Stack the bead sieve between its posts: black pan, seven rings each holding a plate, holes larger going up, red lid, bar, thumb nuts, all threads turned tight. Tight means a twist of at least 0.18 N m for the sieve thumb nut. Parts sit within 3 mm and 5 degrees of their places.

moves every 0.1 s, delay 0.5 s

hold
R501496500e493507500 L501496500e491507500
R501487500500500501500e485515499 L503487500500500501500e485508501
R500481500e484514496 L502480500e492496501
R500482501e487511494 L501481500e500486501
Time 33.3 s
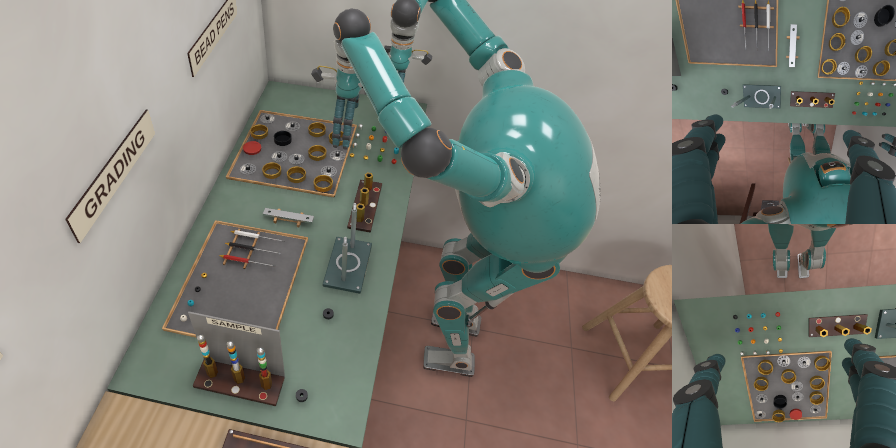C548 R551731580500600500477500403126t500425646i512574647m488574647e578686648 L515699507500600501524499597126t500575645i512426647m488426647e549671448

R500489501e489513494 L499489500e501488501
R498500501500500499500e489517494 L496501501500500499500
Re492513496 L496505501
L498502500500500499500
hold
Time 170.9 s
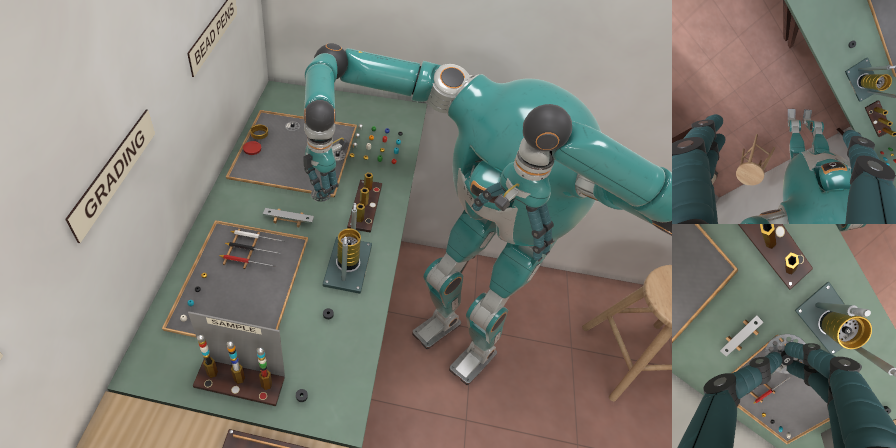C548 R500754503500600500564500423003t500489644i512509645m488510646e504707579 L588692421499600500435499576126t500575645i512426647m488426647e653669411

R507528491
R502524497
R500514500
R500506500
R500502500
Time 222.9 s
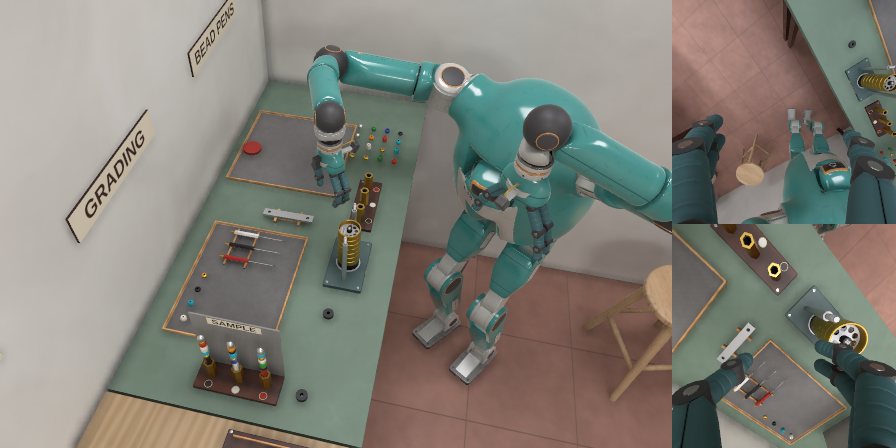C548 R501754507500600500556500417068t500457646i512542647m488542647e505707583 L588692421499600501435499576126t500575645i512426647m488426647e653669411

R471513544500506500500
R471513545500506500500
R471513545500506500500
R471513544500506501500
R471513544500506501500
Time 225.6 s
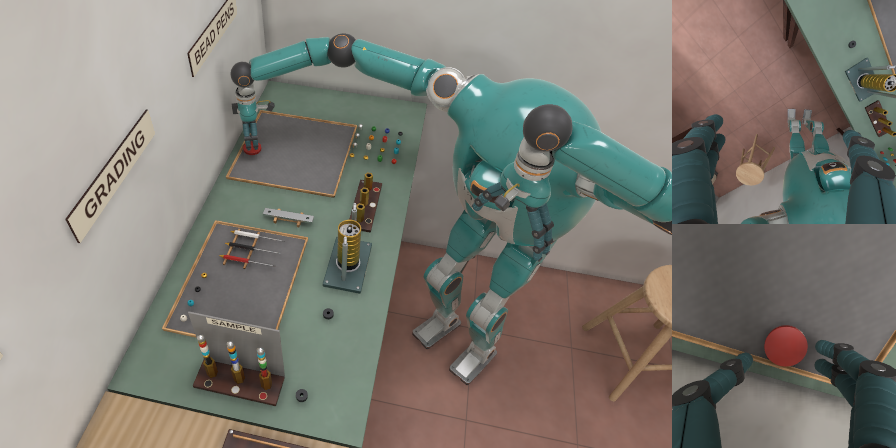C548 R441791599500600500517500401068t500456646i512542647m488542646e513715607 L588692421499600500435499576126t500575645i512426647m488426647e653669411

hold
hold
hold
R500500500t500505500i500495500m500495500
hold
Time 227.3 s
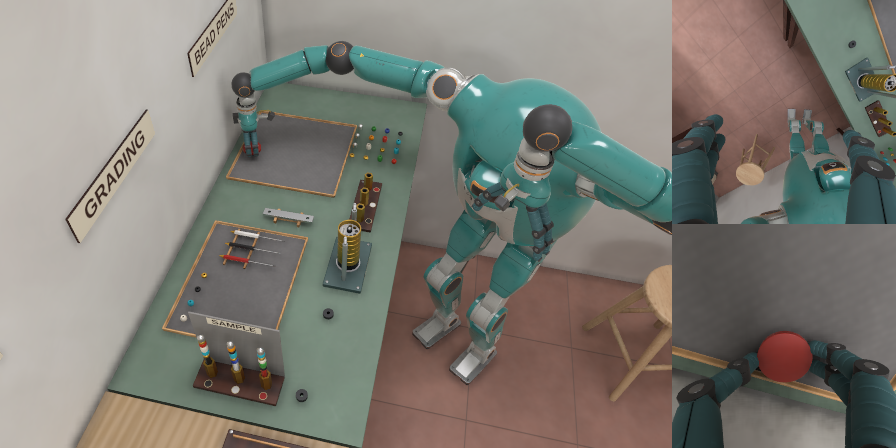C548 R440799599500600500517500402051t500466645i512534646m488534646e512720605 L588692421499600500435499576126t500575645i512426647m488426647e653669411

R521468469500495500500t500510499i500491499
R525477461500494500500t500509499m500492499
R527483457500494500500i500492499
R528485457500495499500t500508498i500493499m500494499
R528484458500495499500i500494499
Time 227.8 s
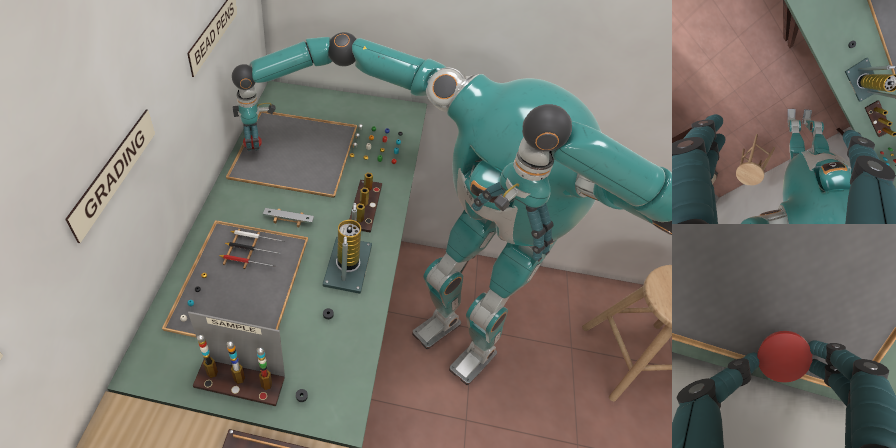C548 R442790596499600500519500402051t500465645i512534647m488534646e514715608 L588692421499600500435499576126t500575645i512426647m488426647e653669411

R528484458500494500500t500507499m500495499
R528485457500494500500t500508499m500494499e499494496
R528485457500495499500t500509499i500493499m500493499e496497493
R528485457499495499500t500510498e494499491
R528485457499494499500
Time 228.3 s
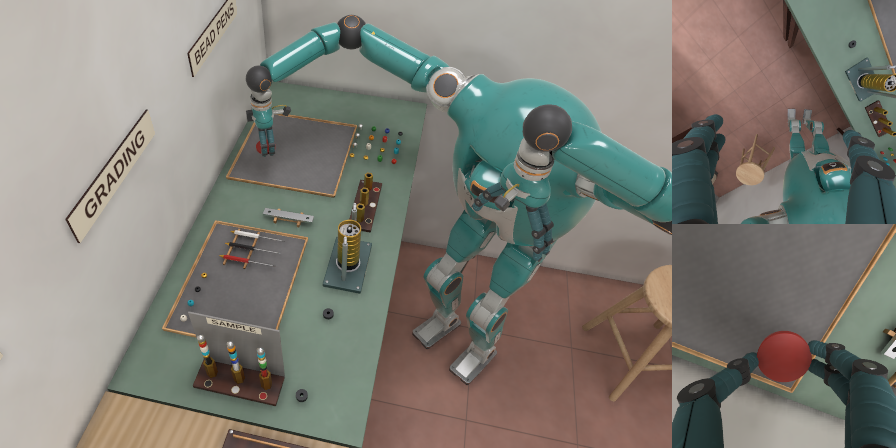C548 R456778574500600500529500404052t500464646i512534647m488533647e519704613 L588692421499600500435499576126t500575645i512426647m488426647e653669411

R528484457500494500500
R528485457500495500500t500509499
R527485457500495499500
R527485458500495499500t500508499
R528485458499495500500m500494499
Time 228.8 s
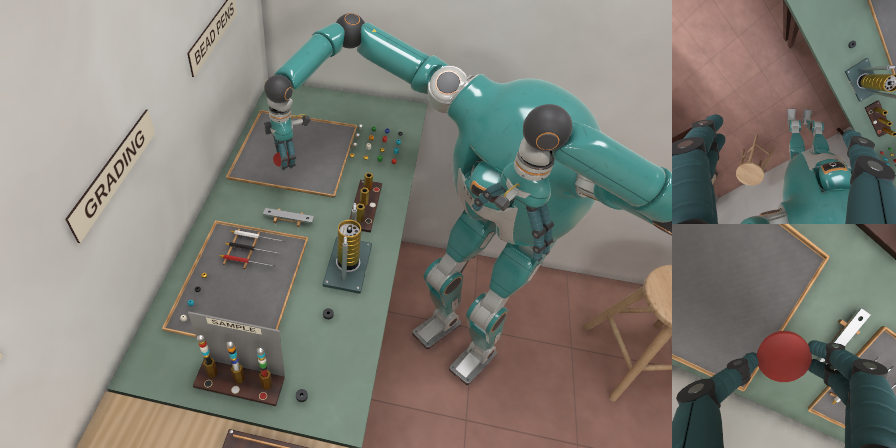C548 R472770551500600500539500408052t500464646i512534647m488533647e518702611 L588691421499600500435499576126t500575645i512426647m488426647e653669411

R528485458499494500500
R528485457500494500500e487501463
R528485457500495499500e489498462
R528485457500495499500
R527486457500495500500
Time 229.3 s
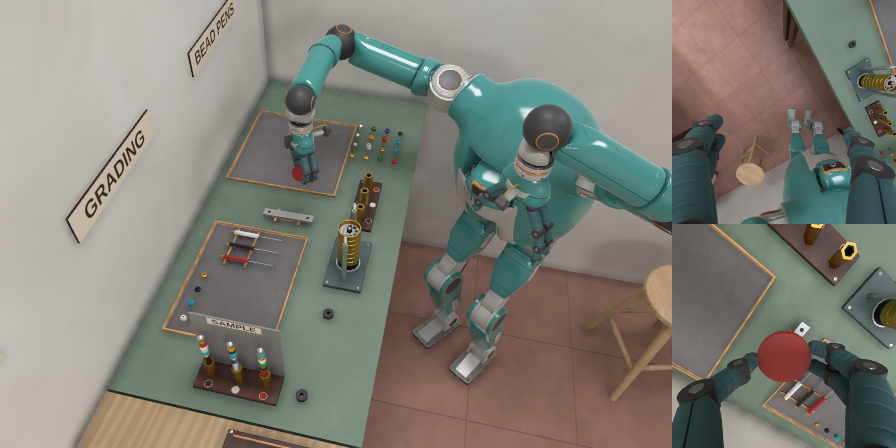C548 R487761528500600500548500412052t500464646i512534647m488533647e511705600 L588692421499600500435499576126t500575645i512426647m488426647e653669411

R528487456499494500500
R528488456499494499500i500494499
R526495461500495499500
R522504467500497500500
R515511477500498500500
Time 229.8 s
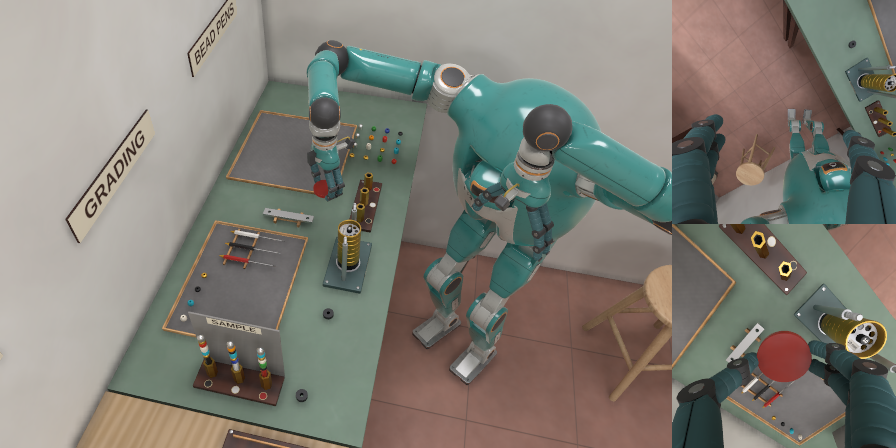C548 R504752502500600500558501418052t500464646i512534647m488533647e504706576 L588692421499600500435499576126t500575645i512426647m488426647e653669411

R507514489
R502512497
R500507500
hold
hold
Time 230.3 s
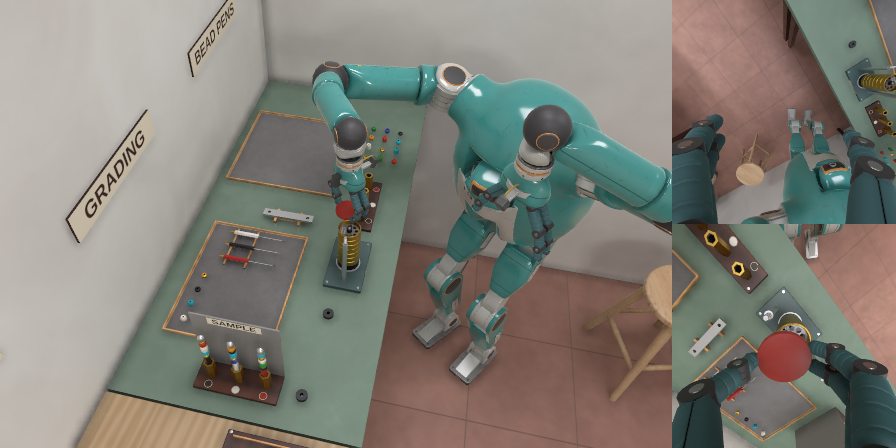C548 R516751483500600500564500423052t500464646i512534647m488533647e504707557 L588692421499600500435499576126t500575645i512426647m488426647e653669411

hold
hold
R500508500
R500515500
R500516500e499505502
R499513499e500502501
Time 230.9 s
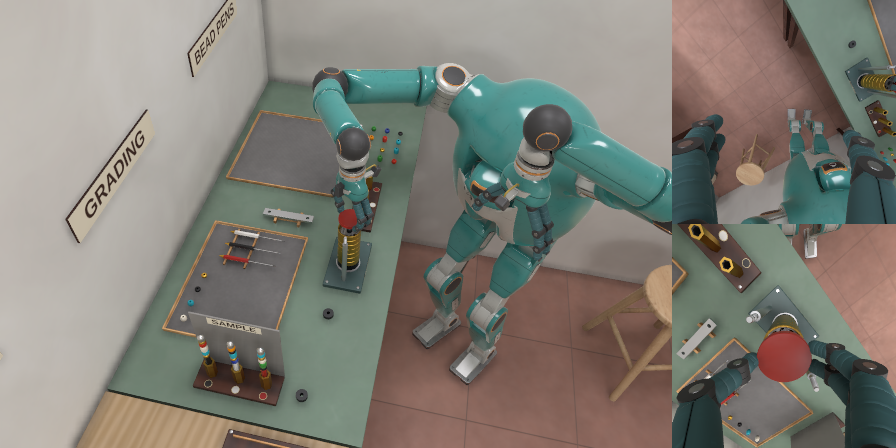C548 R517755482500600500564500423052t500464646i512534647m488533647e504709554 L588692421499600500435499576126t500575645i512426647m488426647e653669411

R499510499
R500507500
hold
R500502500
hold
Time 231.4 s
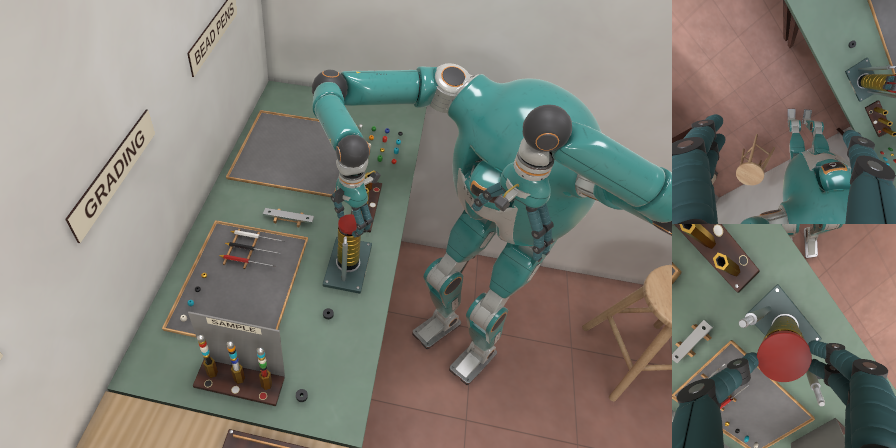C548 R517761481500600500564500423052t500464646i512534647m488533647e504712555 L588692421499600501435499576126t500575645i512426647m488426647e653669411

hold
Rt500506499i500495499m500495499
Rt500502500i500498500m500498500
Rt500499500i500501500m500501500
Rt500498500i500502500m500502500
Rt500497500i500504500m500504500
Rt500496500i500505500m500504500
Rm500505500
Rm500503500
R500498500
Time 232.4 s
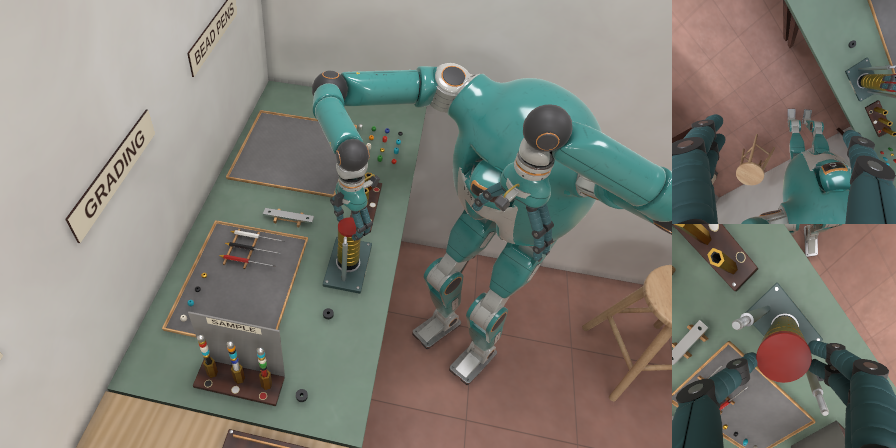C548 R517763481500600500564500423054t500463646i512534647m488534647e504712555 L588692421499600500435499576126t500575645i512426647m488426647e653669411

R500490500
R500480500
R500474500
R500473500
R500476500
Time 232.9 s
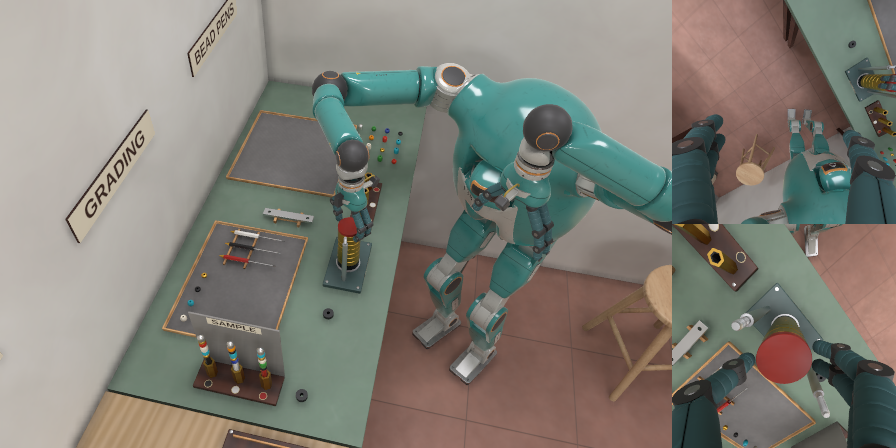C548 R517763482500600500564500423063t500459646i512539647m488539646e504712555 L588692421499600500435499576126t500575645i512426647m488426647e653669411

R500481500
R501486500
R500490500
R500495500
hold
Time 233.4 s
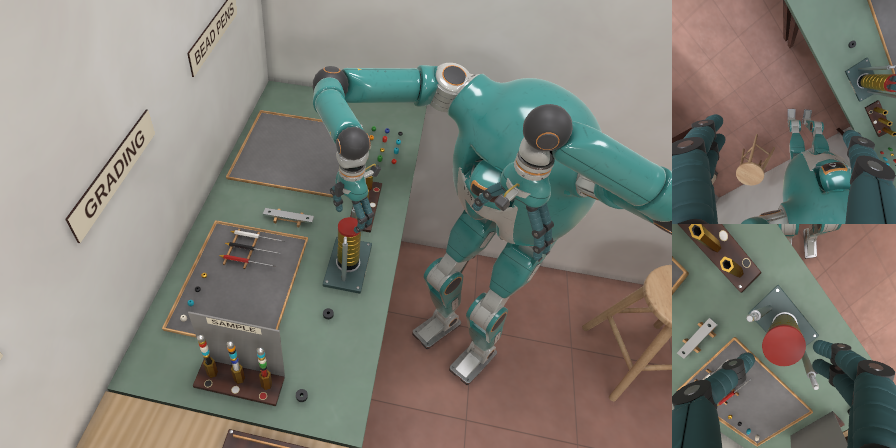C548 R517752481500600500564500423064t500459646i512540647m488540646e504707554 L588692421499600500435499576126t500575645i512426647m488426647e653669411

hold
R491508509500506500500t500504500i500496500m500496500
R481516519500512500500t500512500i500488500m500488500
R474521526500515500500t500512500i500488500m500488500
R471523529500517500500t500503500i500497500m500497500e497506534
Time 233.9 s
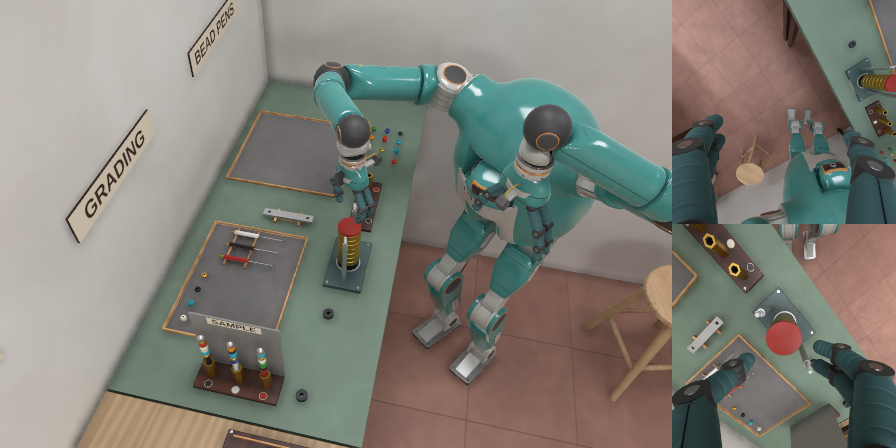C548 R517746481500600500564500423064t500459646i512540647m488540646e505705554 L588692421499600500435499576126t500575645i512426647m488426647e653669411

R470524529500518500500t500515496i500489498m500489498e499504534
R470524529500519501500t500505499i500497500m500497500
R470522529500519501500t500516495i500487497m500488497
R471525530500518500500t500496502i500501501m500501501
R470525530500518500500t500495502
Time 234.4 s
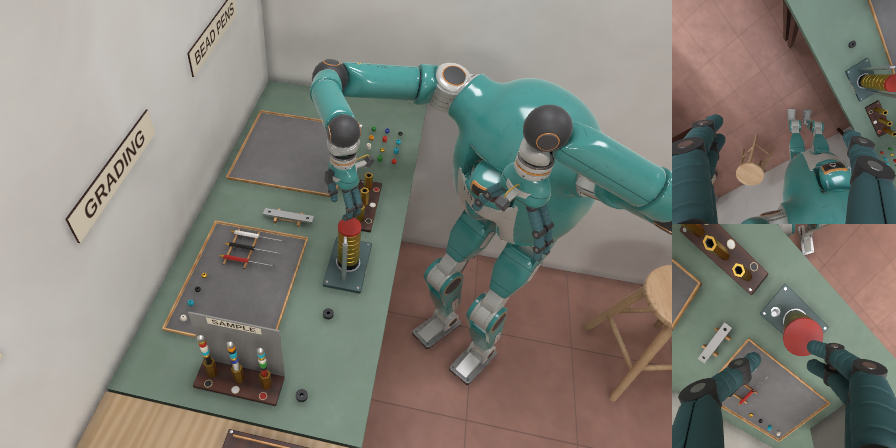C548 R509753490500600500549500413044t500469646i512530647m488530647e503708566 L588692421499600500435499576126t500575645i512426647m488426647e653669411

R470524529500518500500
R470525529500518500500
R472525528500518500500i500501500
R475526525500517500500
R480526520500515501500
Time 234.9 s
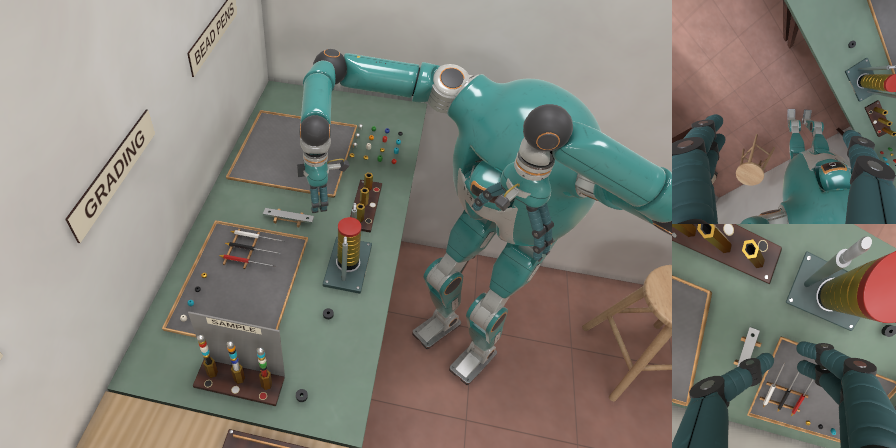C548 R492766506500600500516500401027t500478644i512523646m488523646e504711582 L588692421499600501435499576126t500575645i512426647m488426647e653669411

R487522512501509501500
R495516505
R499509501500500500500e500500499
R500504500
R500501500
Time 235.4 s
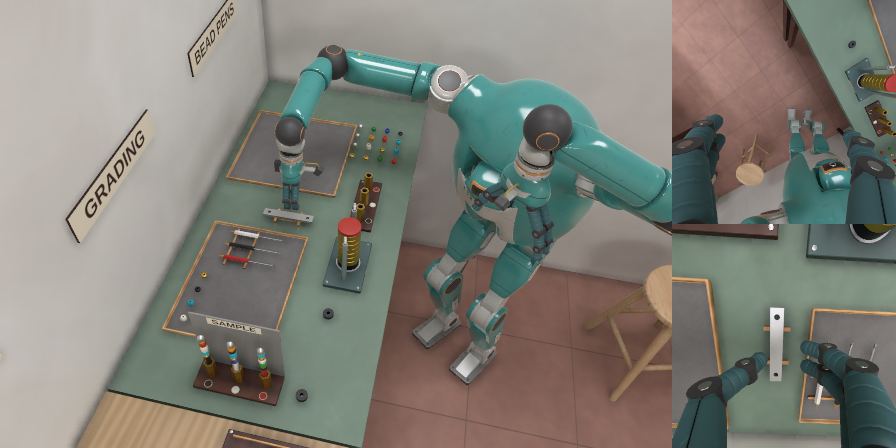C548 R479779520500600500486500401035t500473646i512526647m488526647e506714589 L588692421499600500435499576126t500575645i512426647m488426647e653669411

hold
hold
hold
R499509500
R498519500500499500500
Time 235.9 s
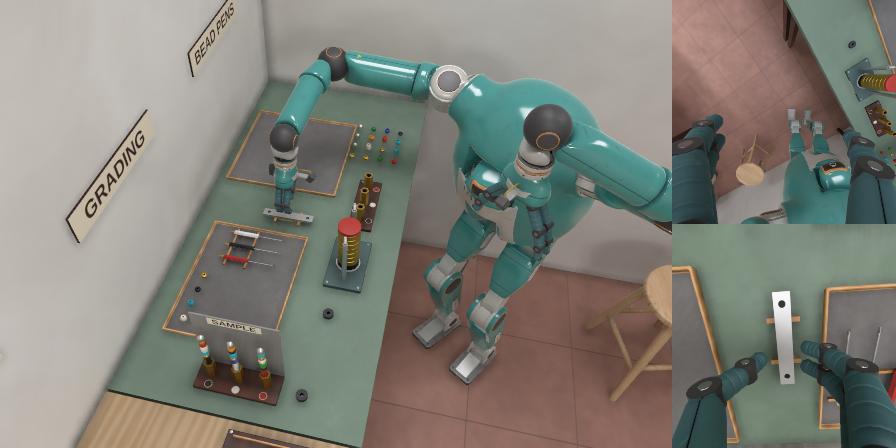C548 R475786523500600500478500402036t500473646i512526647m488526647e506716590 L588691421499600500435499576126t500575645i512426647m488426647e653669411

R498523500500498500500
R499521499
R500517500
R500512500
R500507500
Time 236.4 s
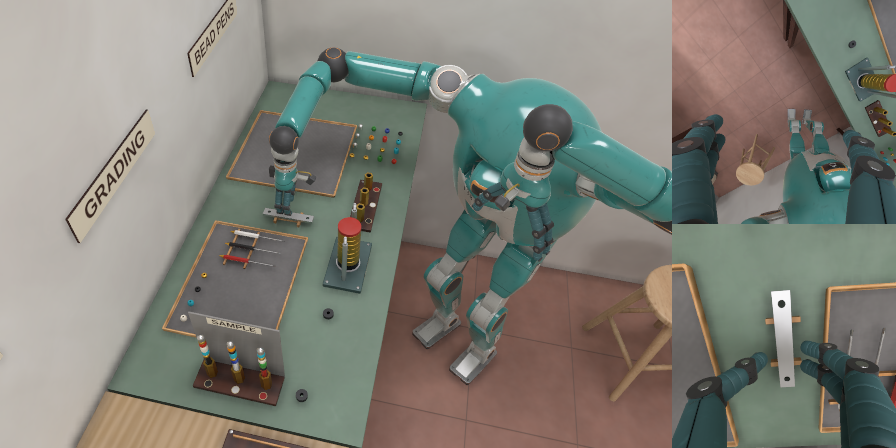C548 R475789523500600500478500402036t500473646i512526647m488526647e506716590 L588692421499600500435499576126t500575645i512426647m488426647e653669411

hold
hold
hold
Rt500505500i500495500m500495500
hold
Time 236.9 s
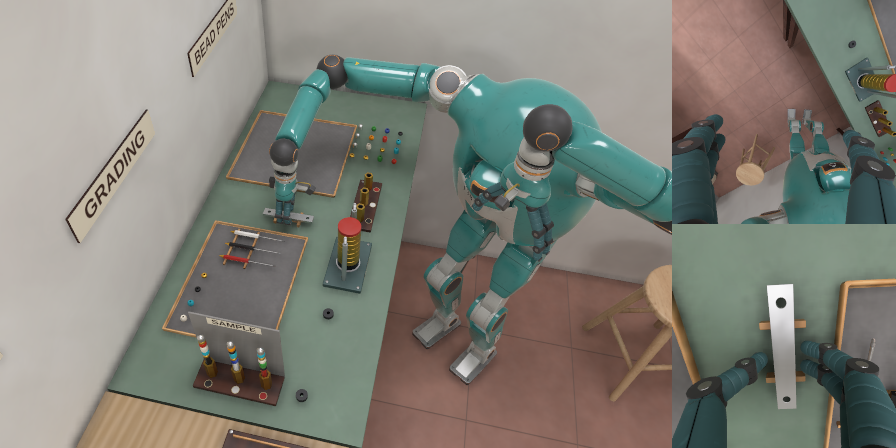C548 R475799523500600500480500402036t500473646i512526647m488526647e506721589 L588692421499600500435499576126t500575645i512426647m488426647e653669411

Rt500505500i500495500m500495500
Rt500505500i500494500m500495500
Rt500504499i500497499m500497499
Rt500514494i500489496m500489496
Rt500522490i500483493m500483493
Rm500483494
R501493499t500522490i500481493m500481493
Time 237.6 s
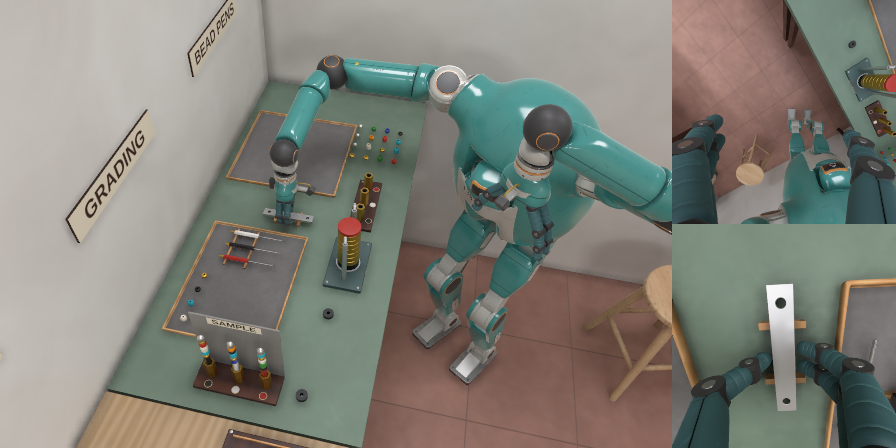C548 R474799523500600500480500402027t500478646i512522647m488521647e506721589 L588692421499600500435499576126t500575645i512426647m488426647e653669411

R502480498500498500500t500522490
R505471496500494500500i500482493
R509469493500488500500t500521490m500482493
R512470490500484500500
R514472489500482500500t500520491i500484494m500483494
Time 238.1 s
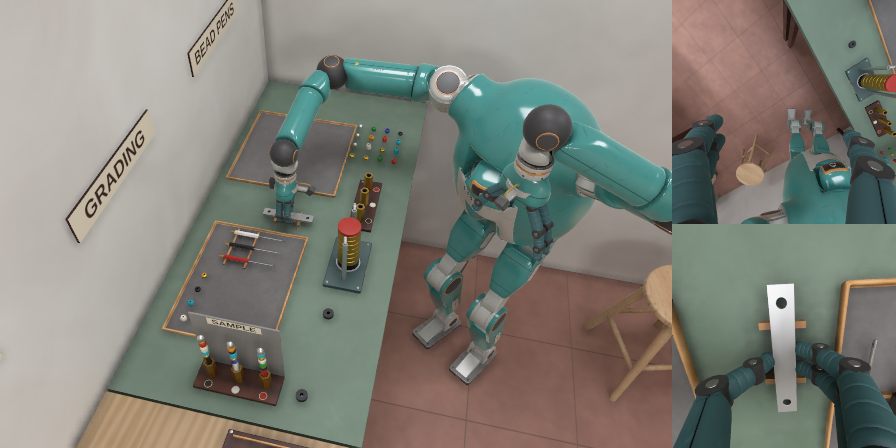C548 R475799523500600500480500402018t500483644i512518646m488518646e506721589 L588692421499600500435499576126t500575645i512426647m488426647e653669411

R515473487500482500500e499489495
R516474486500482500500e498489491
R516475486501482499500
R517475486500483499500t500519492m500484494
R517475485500483500500
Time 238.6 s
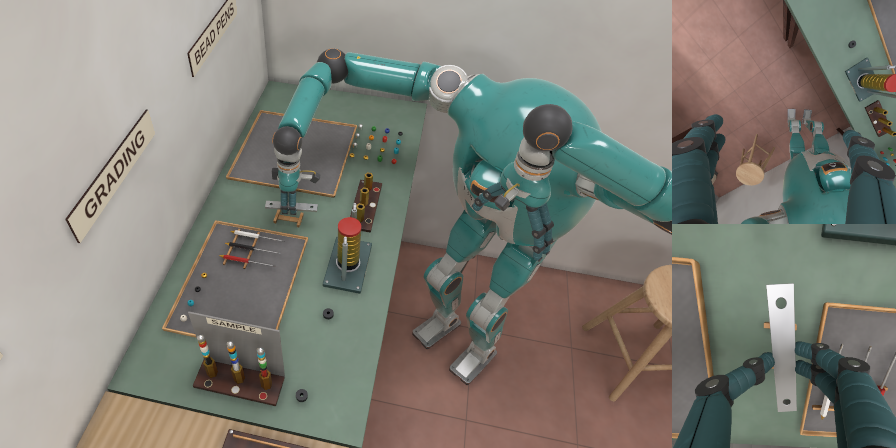C548 R478785520499600500496500400018t500482644i512518646m488518646e506716589 L588692421499600500435499576126t500575645i512426647m488426647e653669411

R517475485500482500500i500485494
R517475485500482500500t500518492m500485494
R517476485500483500500
R518478484500483500500i500486495
R520479483500482500500
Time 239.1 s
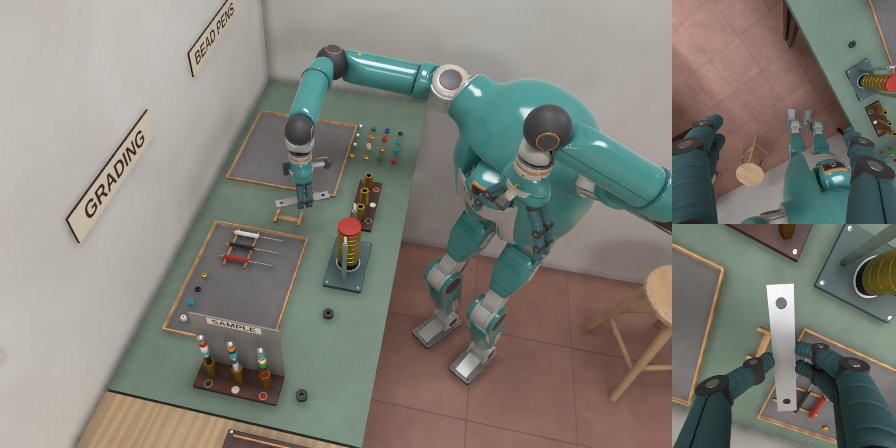C548 R487771513500600500529500404018t500482644i512518646m488518646e505711586 L588692421499600500435499576126t500575645i512426647m488426647e653669411

R521481482500482500500
R522485480500482499500
R523488479500483499500e499494478
R524490479500483500500
R525493479500483500500
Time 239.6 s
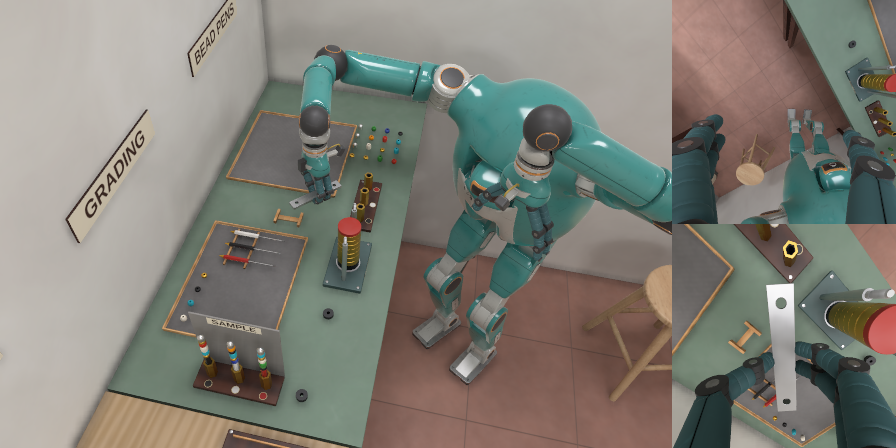C548 R496758504499600500559500419018t500482644i512518646m488518646e504708578 L588692421499600500435499576126t500575645i512426647m488426647e653669411

R525496478500482500500
R524499478500482500500
R524500479500483500500
R521500482500485500500
R516500486500489500500
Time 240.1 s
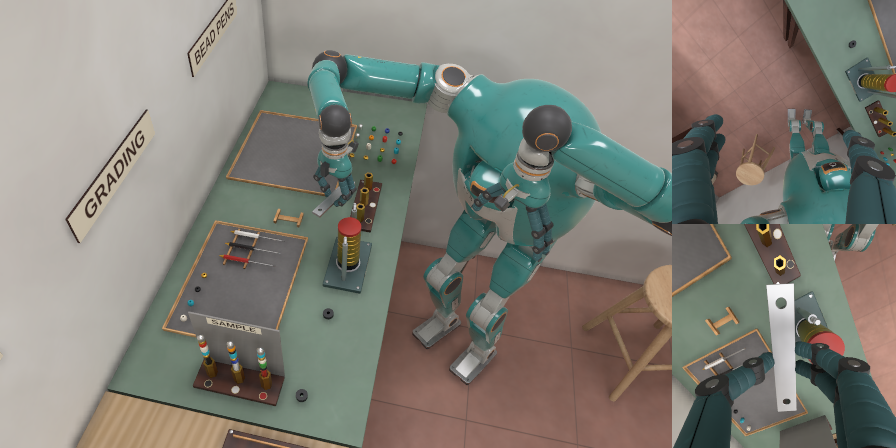C548 R510749492500600500584500446018t500482644i512518646m488518646e503706564 L588692421499600500435499576126t500575645i512426647m488426647e653669411

R509500491499493499500
R504500496
hold
R501500500
hold
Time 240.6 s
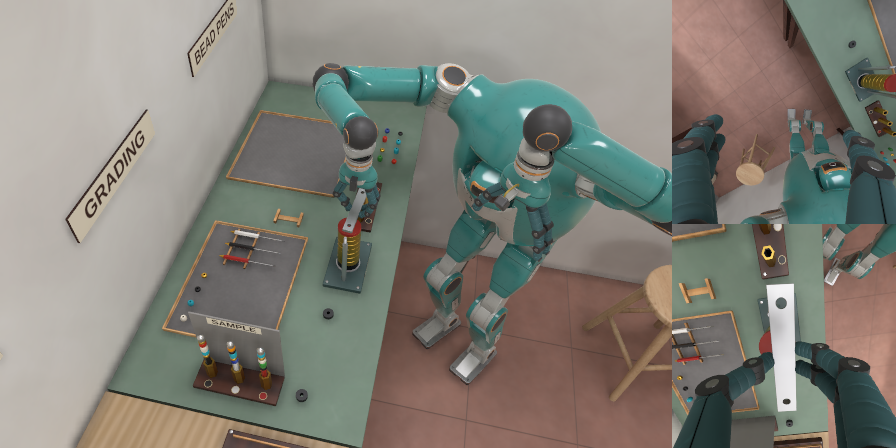C548 R522749481499600500597501475018t500482644i512518646m488518646e505707552 L588692421499600500435499576126t500575645i512426647m488426647e653669411

hold
hold
R489500502500500499500
R480501503500500498500
R482506503
R489511501500499499500
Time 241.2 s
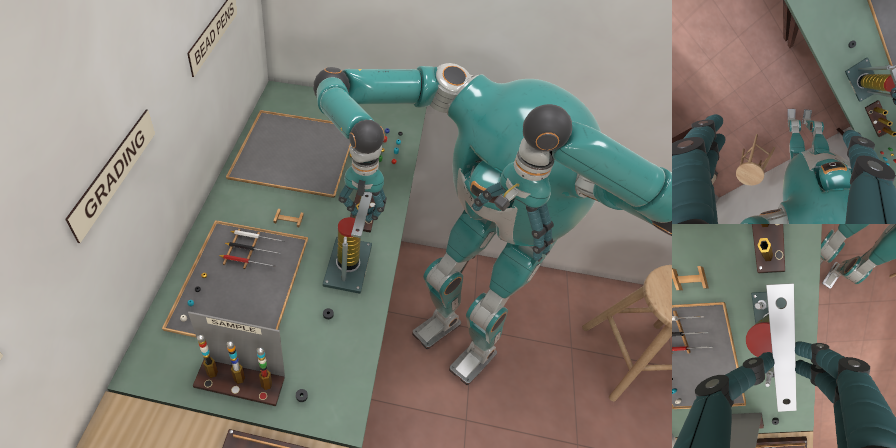C548 R524749480500600499598500478018t500482644i512518646m488518646e505707551 L588692421499600500435499576126t500575645i512426647m488426647e653669411

R495512500
R499511500500500500500
R501509500e500501502
R500508500
R500509500
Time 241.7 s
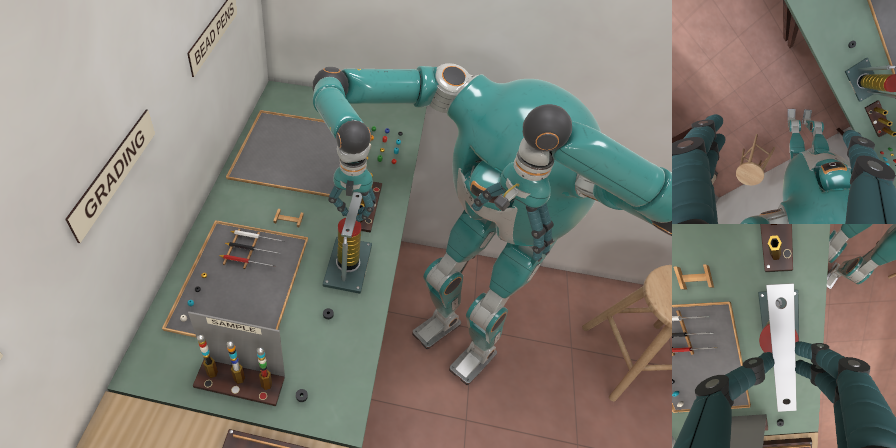C548 R517751481503600499598497479018t500482644i512518646m488518646e504709553 L588692421499600500435499576126t500575645i512426647m488426647e653669411

R500511500
R500509500
R500507500
hold
R500501500
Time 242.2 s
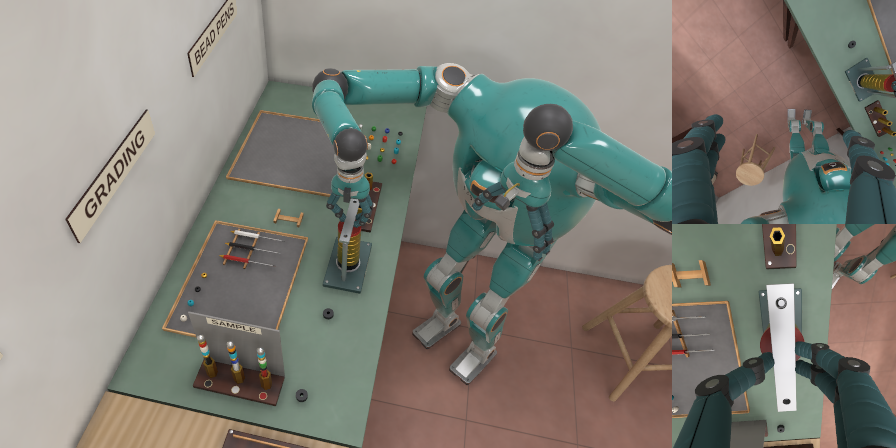C548 R517757481503600499598497479018t500482644i512518646m488518646e504711554 L588692421499600500435499576126t500575645i512426647m488426647e653669411

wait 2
Rt500509497i500492498m500492498
Rt500499500i500499500m500499500
Rt500498500i500501500m500501500
R500501500t500497500i500502500m500502500
Rt500497500i500503500m500503500
hold
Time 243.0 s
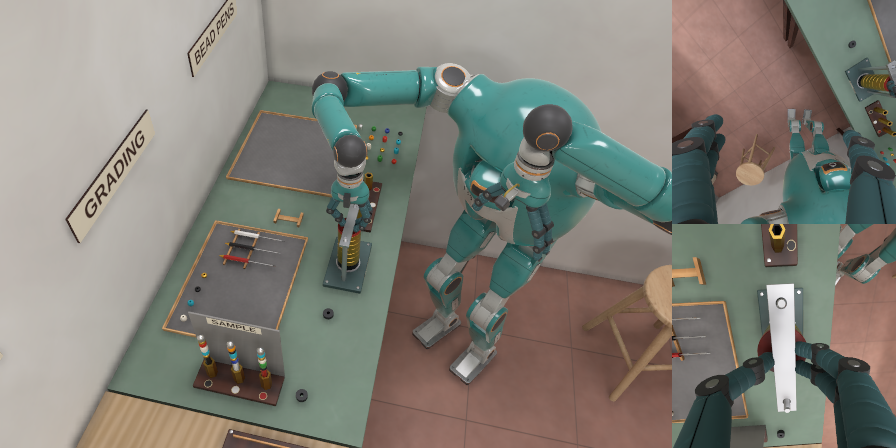C548 R517760481503600499598497479018t500482644i512518646m488518646e504712554 L588692421499600500435499576126t500575645i512426647m488426647e653669411

Ri500502499
Rm500501499
R500495500
R500485500t500498500
R500477500t500498501i500500501m500501501
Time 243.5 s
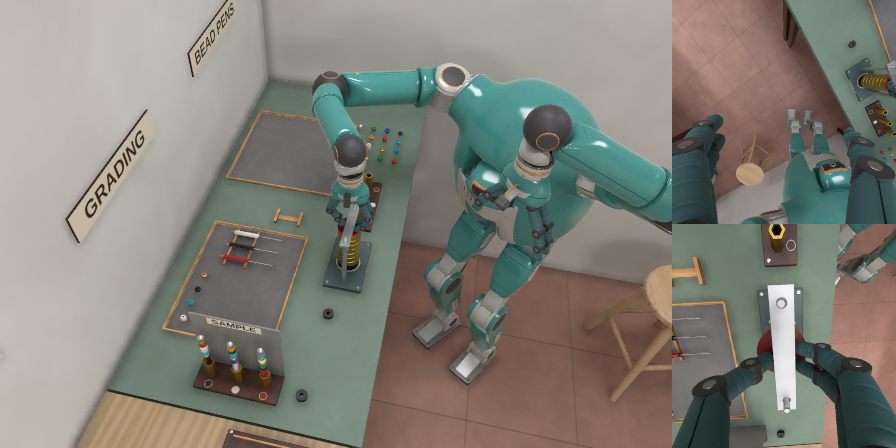C548 R517760481503600499598497479023t500480644i512520647m488520647e504712554 L588692421499600500435499576126t500575645i512426647m488426647e653669411

R500475500i500501501
R500478500m500501501
R500484500t500499500m500501500
R500491500t500499500
R500496500
R500498500
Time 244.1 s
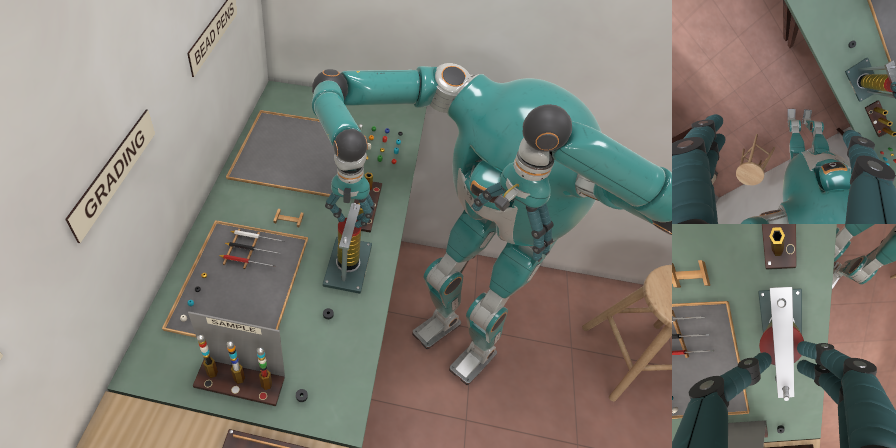C548 R517754481503600499598497479028t500477644i512522646m488522646e504710554 L588692421499600500435499576126t500575645i512426647m488426647e653669411

hold
hold
hold
B501501500
B502504499
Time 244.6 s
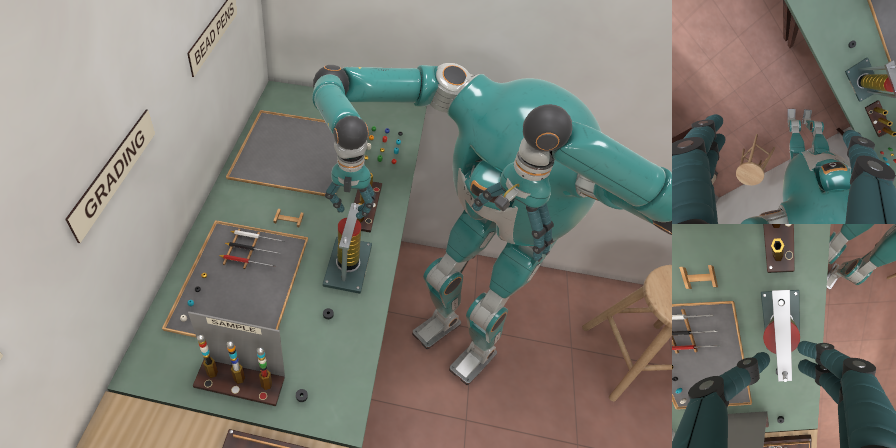C548 R517747481503600499598497479030t500476645i512523647m488523647e504707553 L588692421499600500435499576126t500575645i512426647m488426647e653669411

R500500499 B504507498
B507511497
B510516496
B512520495
B514523494
B516526494
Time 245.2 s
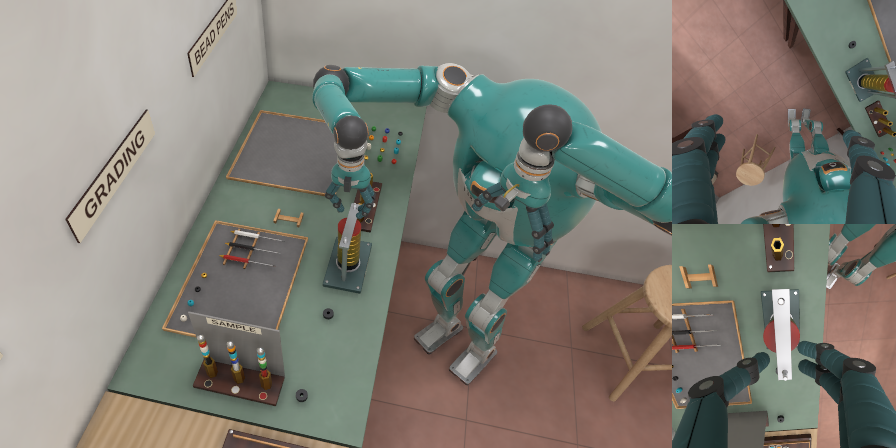C548 R517747480503600499598497479030t500476645i512523647m488523647e505706552 L588691420499600500435499576126t500575645i512426647m488426647e653669409

B518529493
B520531492
B521533491
B522535491
B522536491
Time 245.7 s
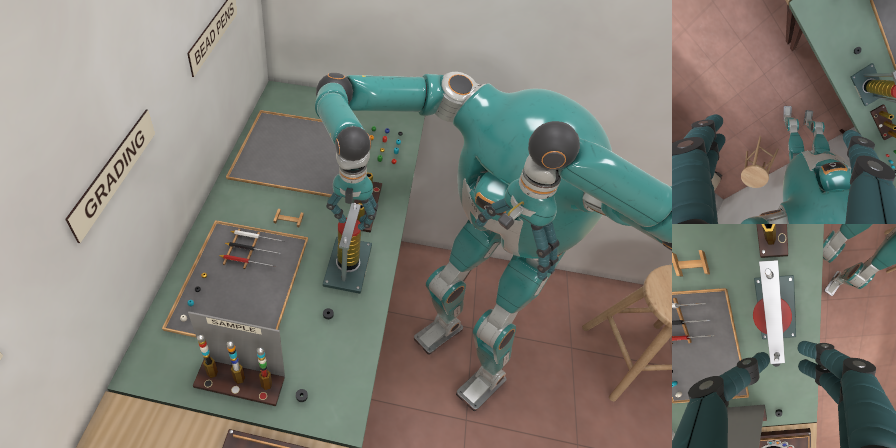C548 R518747469503600499597497477030t500476645i512523647m488523647e507706541 L588691408499600500437499578126t500575645i512426647m488426647e653669396

B523537491
B524538491
B524538490
B524537490
B523536491
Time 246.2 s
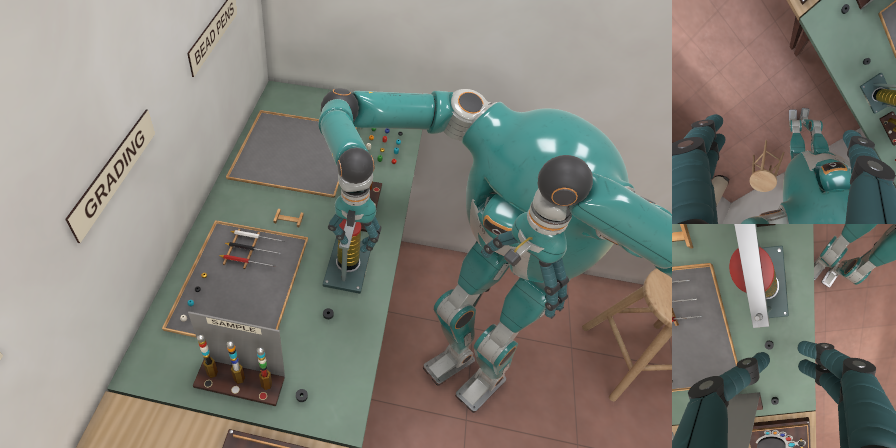C548 R519747451503600499596497474030t500476645i512523647m488523647e511706524 L587692387499600500439499580126t500575645i512426647m488426647e651669374

B522535491
B521534491
B519532492
B518529493
B516526494
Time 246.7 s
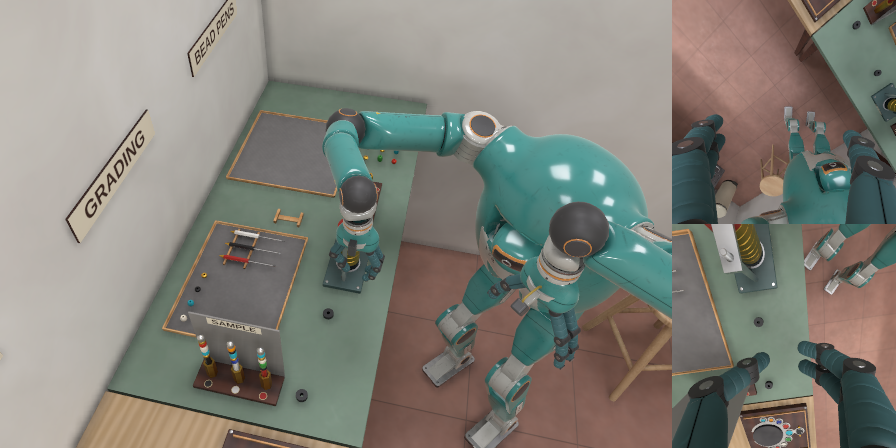C548 R519747431503600499595497470030t500476645i512523647m488523647e513706504 L585692365499600501442499582126t500575645i512426647m488426647e648669349

B515523494
B513520495
B510517496
B508513497
B505509497
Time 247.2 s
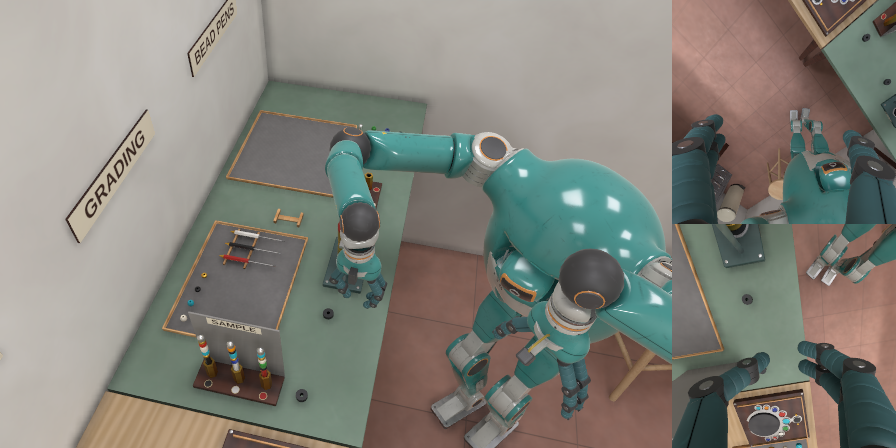C548 R520747416503600499595497468030t500476645i512523647m488523647e515706491 L583692348499600501445499583126t500575645i512426647m488426647e646669333

B503505498
hold
hold
hold
hold
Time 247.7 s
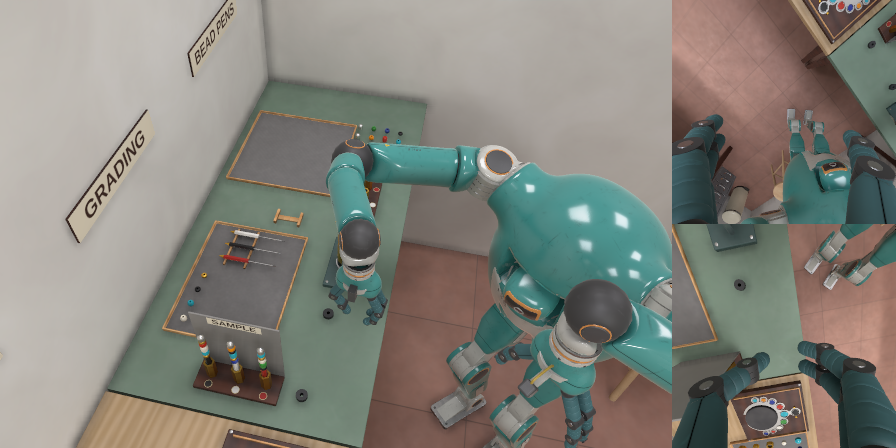C548 R519747406503600499594497466030t500476645i512523647m488523647e516706480 L581692338499600501446499584126t500575645i512426647m488426647e644669319

hold
R496509508500494500500t500498500i500502500m500502500
R492518517500488500500
R490522522500485501500
R490523524500483501500
